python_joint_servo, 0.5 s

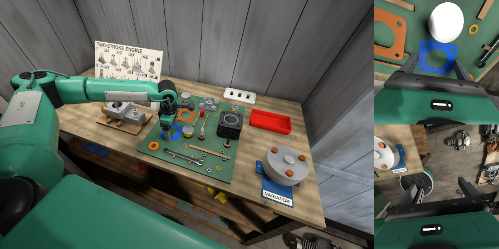R joints 150 83 -128 124 -72 104 -139, 397 -424 253, 0 0 -100, 0 -100 0, 110. L joints 85 55 -98 112 -97 80 -24, 530 270 22, 0 0 -100, -99 -14 0, 91. Torso joints 576. Base. Head 22 46. Camera 128 29 548, 64 26 -73, 37 -93 0
right.servo_j([2.614, 1.446, -2.230, 2.170, -1.260, 1.816, -2.419])
right.gripper.move(0.110)
left.servo_j([1.492, 0.961, -1.703, 1.949, -1.688, 1.403, -0.427])
left.gripper.move(0.091)
torso.move(0.576)
base.move(0.000, 0.000, 0.000)
head.move(0.381, 0.810)

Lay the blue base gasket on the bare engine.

right.servo_j([2.616, 1.445, -2.228, 2.170, -1.256, 1.819, -2.418])
left.servo_j([1.633, 1.034, -1.650, 1.973, -1.553, 1.534, -0.506])
left.gripper.move(0.086)
torso.move(0.575)
head.move(0.379, 0.810)
